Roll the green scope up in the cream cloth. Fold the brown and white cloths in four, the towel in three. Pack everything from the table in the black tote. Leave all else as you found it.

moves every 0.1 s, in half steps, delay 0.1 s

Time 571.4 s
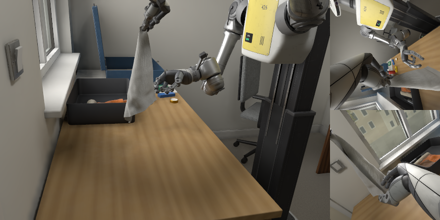C521 R505575499456539419412500547025t515530635i525571635m507571636r489544571e571594603 L489518488452577543434501425000t517457635i521446635m507452634r489454560e575478419

R491504491 Lt504469486
R491504491498500500500 Lt504469486
R493506491 Lt504469486
R495506489 Lt504469486
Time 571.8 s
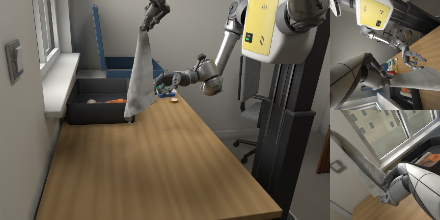C521 R503576497456539419412500548025t515530635i525571635m507571636r489544571e570593601 L489518488452577543434501425000t517457635i521446635m507452634r489454560e575478419

R495504487e487494489 Lt504469486
R495504487 Lt504469486
R495504489 Lt504469486
R497504490 Lt504469486
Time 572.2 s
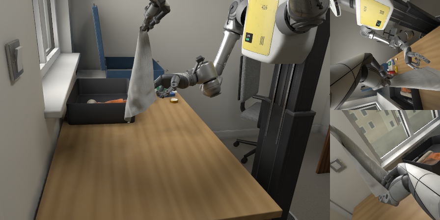C521 R501577494456539419412500548025t515530635i525571635m507571636r489544571e569592599 L489518488452577543434501425000t517457635i521446635m507452634r489454560e575478419

R497504488 Lt504469486
R497504488 Lt504469486
R499504490 Lt504469486
R501504494 Lt504469486
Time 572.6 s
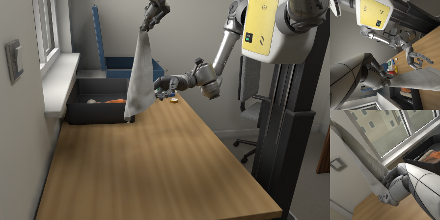C521 R500579491456539419412500548025t515530635i525571635m507571636r489544571e568592597 L489518488452577543434501425000t517457635i521446635m507452634r489454560e575478419

R500502496 Lt504469486
R500500498 Lt504469486
Lt504469486
Lt504469486
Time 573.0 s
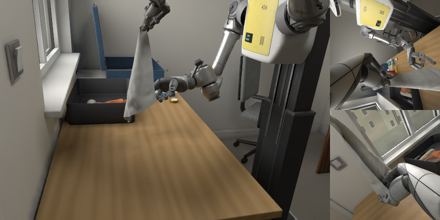C521 R500580490456539419412500548025t515530635i525571635m507571636r489544571e568592596 L489518488452577543434501425000t517457635i521446635m507452634r489454560e575478419

R502498502 Lt504469486
Lt504469486
Lt504469486
Lt504469486
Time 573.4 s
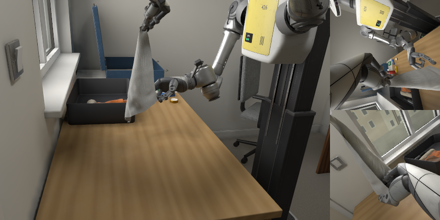C521 R500580489456539419412500548025t515530635i525571635m507571636r489544571e568592596 L489518488452577543434501425000t517457635i521446635m507452634r489454560e575478419

Lt504469486
Lt504469486
Lt504469486
Rt500502500m500499500 Lt504469486
R500498502t501506498i500497499m500497499r500500499 Lt504469486
R498498502t500502500i500499500m500499500r500499500 Lt504469486
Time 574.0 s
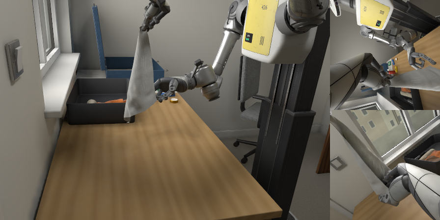C521 R500580489456539419412500548024t515531635i525571635m507571635r489544571e568592596 L489518488452577543434501425000t517457635i521446635m507452634r489454560e575478419

R498498500t500502500i500496500m500497500 Lt504469486
R498500500500500498500t500505499i500498500m500497499r500500499 Lt504469486
R498500500t500500501i500499500m500499500r500501500 Lt504469486
R498498502t500501500i500498500m500498500 Lt504469486
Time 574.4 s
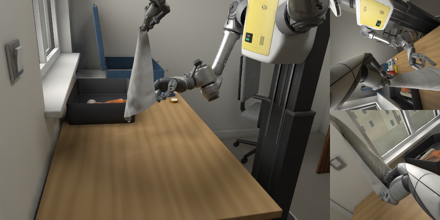C521 R499580489456539419412500548015t516536634i525568635m507567635r489543571e568591595 L489518488452577543434501425000t517457635i521446635m507452634r489454560e575478419

Rt500506498i500496499m500497499r499500500 Lt504469486
Rt500501500i500499500m500499500r500499500 Lt504469486
Rt500501500 Lt504469486
Rt500508498i499497499m500496499r500500498 Lt504469486
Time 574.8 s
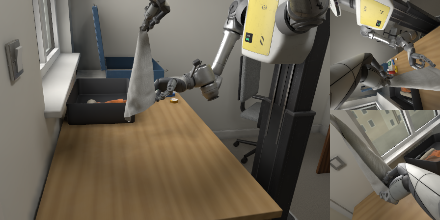C521 R499580489456539419412501548012t516538634i525566635m507565635r489543571e568591595 L489518488452577543434501425000t517457635i521446635m507452634r489454560e575478419

Rt500499500i500500501m500500501r500501500 Lt504469486
Rt500501500i500499500m500499500 Lt504469486
Rt500508498i500496499m500496499r500500499 Lt504469486
Rt500499501i500498500m500497500r500500501 Lt504469486
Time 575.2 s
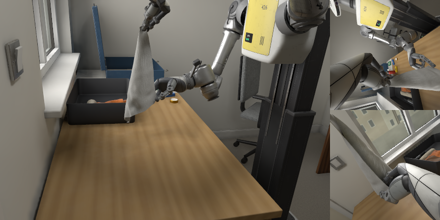C521 R499580489456539419412500548008t517540633i525564635m507564635r489544571e568591595 L489518488452577543434501425000t517457635i521446635m507452634r489454560e575478419

Rt500500502i501497501m500497501 Lt504469486
Ri501498501m500497501 Lt504469486
Rt500503500i500495500m500495500 Lt504469486
Rt501505500i500494500m500495500 Lt504469486
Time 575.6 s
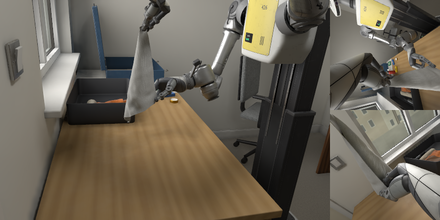C521 R499580489456539419412501548002t517542635i526560636m507559635r489544572e568591595 L489518488452577543434501425000t517457635i521446635m507452634r489454560e575478419

Rt501505500i500494500m500495500 Lt504469486
Rt501505500i500493499m500495500 Lt504469486
Rt501508498i499495498m500496498 Lt504469486
Rt502519493i497490496m499491495r500500497 Lt504469486
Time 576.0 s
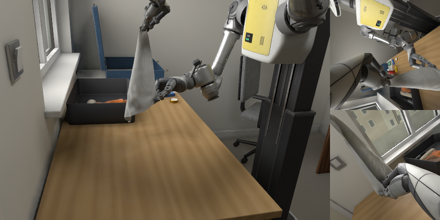C521 R499580489456539419412501548000t517543636i527556636m507556637r489544572e568591595 L489518488452577543434501425000t517457635i521446635m507452634r489454560e575478419

Rt504530487i495485494m498486492 Lt504469486
Rt504532485i494483493m498484491r500500497 Lt504469486
Rt504530486r500500497 Lt504469486
Rt503529486i493484493r500500497 Lt504469486
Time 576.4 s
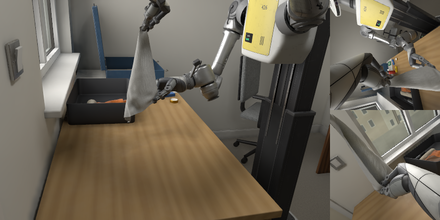C521 R499580489456539419412500548000t518547635i528555636m505551634r489544568e568591595 L489518488452577543434501425000t517457635i521446635m507452634r489454560e575478419

Rt503529486r500500497 Lt504469486
Rt503529486r500501497 Lt504469486
Rt503529486r500501497 Lt504469486
Rt503529486r500501497 Lt504469486
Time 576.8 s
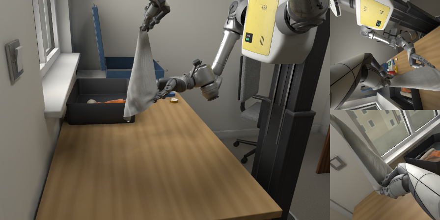C521 R499580489456539419412501548000t518547634i528555636m507551634r489545564e568591595 L489518488452577543434501425000t517457635i521446635m507452634r489454560e575478419

Rt503529486r500501497 Lt504469486
Rt503529486 Lt504469486
R502498502t503529486r500501499 Lt504469486
Rt503528487 Lt504469486
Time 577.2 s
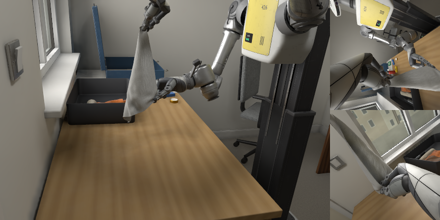C521 R499580489456539419412500548000t518548634i529555636m507551634r489546561e568591595 L489518488452577543434501425000t517457635i521446635m507452634r489454560e575478419

Rt503528487 Lt504469486
Rt503528487 Lt504469486
Rt503528487 Lt504469486
Rt503528487 Lt504469486
Rt503528487 Lt504469486
Rt503528487 Lt504469486
Rt503528487 Lt504469486
Rt503528487 Lt504469486
Rt503528487 Lt504469486
Rt503528487 Lt504469486
Rt503528487 Lt504469486
R502498504502500500500t503528487i492482493 L502498504498500502500t504469486
R497494508504496500500t503528487 L502498502498494500500t504469486
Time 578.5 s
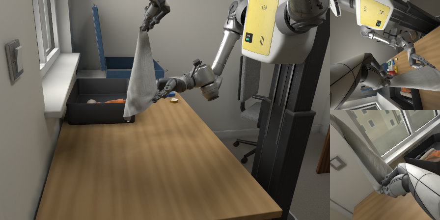C521 R499580489456539419412500548000t518549634i529556636m507551635r489546560e568591595 L489518488452577543434501425000t517457635i521446635m507452634r489454560e575478419

R495490514506494499500t503528487 L502498498496488498500t504469486
R490486519506492497500t503528487e472492517 L502496496496480498500t504469486
R488484521509490495500t503528487 L501496494496476496500t504469486
R485482525511490495500t503528487e459486524 L501496494495474493500t504469486
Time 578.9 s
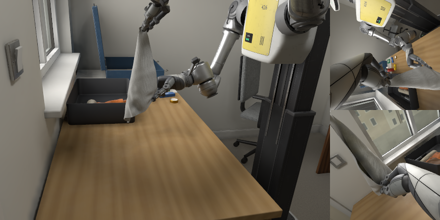C521 R497579491460543419410500544000t518549634i529556636m507551635r489546560e565591597 L489518487450578537440500420000t517457635i521446635m507452634r489454560e577477418

R485482525513488495500t503528487e451482525 L501498494495472493500t504469486
R483484524513488495500t503528486e447478529 L499494492497472494500t504469486
R485484525513488495500t503528486e445476531 L501494494497472494500t504469486
R485486525513488495500t503528486e445472531 L499494494497472494500t504469486
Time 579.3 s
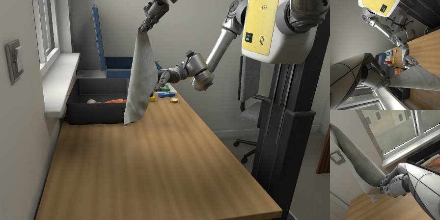C521 R494576495468551420407500537000t518549634i529556636m507551635r489546560e556588603 L489518484447581525457500410000t517457635i521446636m507452634r489454560e581473417

R485486525513488495500t503528487e447472531 L499492494497470494500t504469486
R485484525513488495500t503528487e451472525 L499494494499470494500t504469486
R485484525514488497500t503528487e458474522 L499494494499472494500t504469486
R486484523514490497500t503528486e462474520 L499496492499472494500t504469486
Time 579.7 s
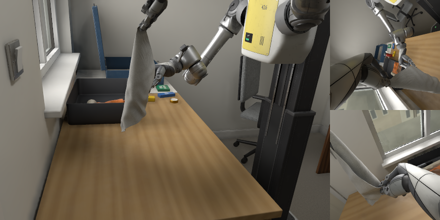C521 R491574500477559422404500529000t518549634i529556636m507551634r489546560e546582609 L488517482448584512477500403000t517456635i521446636m507452634r489454560e584469417

R486480523512488497500t503528486 L499496494499472492500t504469486
R486482523513488495500t503528487 L499496494499470492500t504469486e505476507
R486482523512488497500t503528487 L499498494499470494500t504469486
R486482523514488497500t503528487 L499498494501472494500t504469486
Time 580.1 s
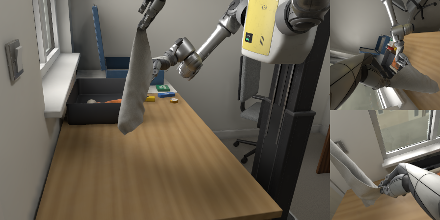C521 R488571504484566427402500521000t518549634i529556636m507551634r489546560e538577614 L487517479452588501497500400000t517456635i521446636m507452634r489454560e587464417

R488480523514488497500t503528487 L499498494501472492500t504469486
R486480521514488497500t503528487 L499498494501472492500t504469486
R486478521512488499500t503528487 L498500496501472494500t504469486e499478510
R486478521512488499500t503528487 L498500496501470494500t504469486
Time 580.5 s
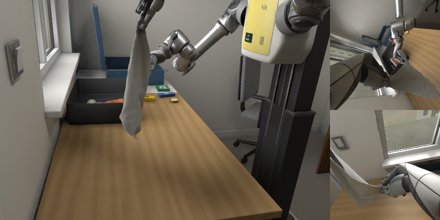C521 R485568509491573433401500512000t518549634i529556636m507552635r489546560e532571617 L487517477457590492517500401000t517456635i521446636m507452634r489454560e588461418

R486478521514490499500t503528487 L496500496501470494500t504469486
R486480521514490499500t503528487 L498502496503472492500t504469486
R486478521514488499500t503528487 L496502496503472492500t504469486
R486478519514488499500t503528487 L496504496503470494500t504469486
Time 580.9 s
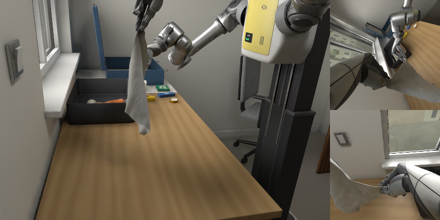C521 R482564513497579439400499505000t518549634i529556636m507552635r489546560e526564620 L486518475464592486537500407000t517456635i521446636m507452634r489454560e589456420

R488476519514488499500t503528487 L496502498503470494500t504469486
R488476517512488499500t503528487 L498504498505472494500t504469486e493486511
R488476517512488501500t503528487e471458513 L498504496505472494500t504469486
R486474517514488501500t503528487 L498504496505472494500t504469486
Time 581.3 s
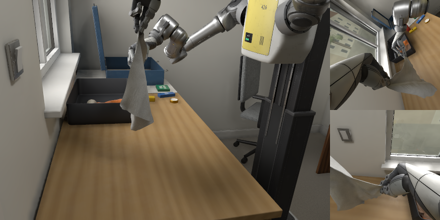C521 R480560516502585447400500496000t518549634i529557636m507552635r489546560e520557623 L485519474472594481555500417000t517456635i521446636m507452634r489454560e588454421

R486474517514488501500t503528487 L496504498505470494500t504469486
R486474515514488501500t503528487 L496506498505470494500t504469486
R488476515514488501500t503528487 L496506498507472495500t504469486
R488474515514488501500t503528487 L498506496506472497500t504469486
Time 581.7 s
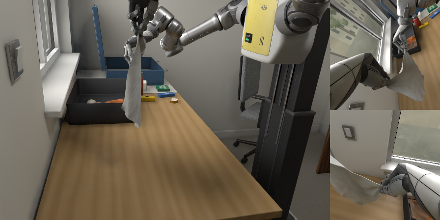C521 R477556519505589456401500487000t518549634i530557636m507552635r489546560e515549625 L484520472481596480571500430000t517456635i521446636m507452634r489454560e587452423

R488474515512488503500t503528487 L498506496506470497500t504469486
R488474515512488503500t503528487 L498506498506470497500t504469486
R489476513514488503500t503528487 L496506500506472497500t504469486e483498510
R489474513514488503500t503528487 L496508500506472497500t504469486
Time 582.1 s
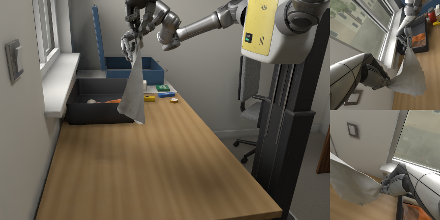C521 R474551522507593465402499479000t518549634i530557636m507552635r489546560e511542626 L484522471488597482584501446000t517456635i521446636m507452634r489454560e586452423

R489472513514490503500t503528486 L496508500506472497500t504469486
R489472513512492503500t503528486 L498508500506470497500t504469486
R489472511512494503500t503528487 L498508498506470499500t504469486
R491474511514496503500t503528487e484456496 L498508500506472499500t504469486
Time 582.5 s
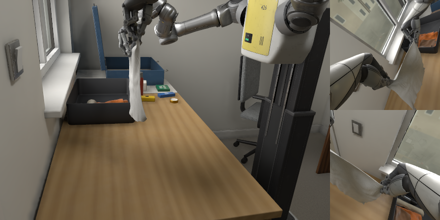C521 R471546525507596474404500472000t518550634i530557636m507552635r489546560e508534626 L483524471494599484594500465000t517456635i521446636m507452634r489454560e584452425

R491472511514498505500t503528487e484448498 L498508500508472499500t504469486
R491472511514500505500t503528487e486454495 L496508502508472499500t504469486
R491472509512500503500t503528486e489464489 L496508502506472499500t504469486
R491474509512500503500t503528486 L498510502506472499500t504469486
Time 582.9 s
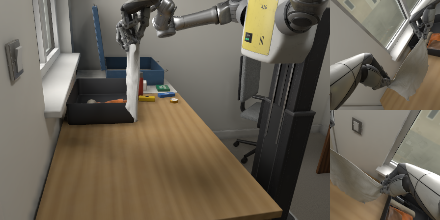C521 R468541527505599483405499470000t518550634i530557637m507552635r489546560e505525626 L482526470498599489599501484000t517456635i521446636m507452634r489454560e582453425

R489472509514500503500t503528486 L498510502508470501500t504469486
R491472507514500505500t503528487 L498510502508470501500t504469486
R491472505514500505500t503528487 L498510502506472501500t504469486
R493476505512500503500t503528487 L498508504506476501500t504469486
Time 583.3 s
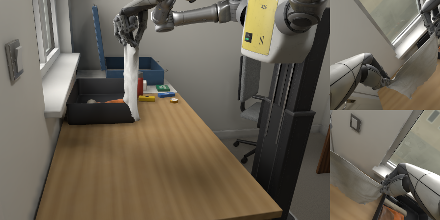C521 R466536529502600492405500470000t518550634i530557637m507552635r489546560e503518623 L481529471500600495600500505000t517456635i521446636m507452634r489454560e579455426

R493478505510500503500t503528487 L498508504506478501500t504469486
R495482506506500503500t503528486 L500506504504484500500t504469486e487502509
R498488504504500502500t503528486 L500502504502488502500t504469486
Rt503528486 Lt504469486
